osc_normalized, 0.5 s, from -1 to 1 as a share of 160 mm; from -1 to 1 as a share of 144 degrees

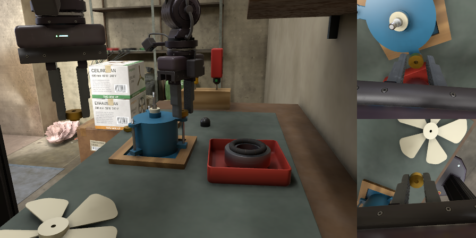R 409 -236 1026, 1 0 -100, -86 -51 0, 22. L 525 5 967, 0 0 -100, 42 91 0, 33. Base. Camera 656 -604 1131, -22 93 -29, 98 22 -3

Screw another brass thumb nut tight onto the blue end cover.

[0.000, 0.000, 0.000, 0.000, 0.000, 0.000, 1.00, 0.003, -0.002, 0.003, 0.000, 0.001, 0.412, 0.40, 0.000, 0.000, 0.000]
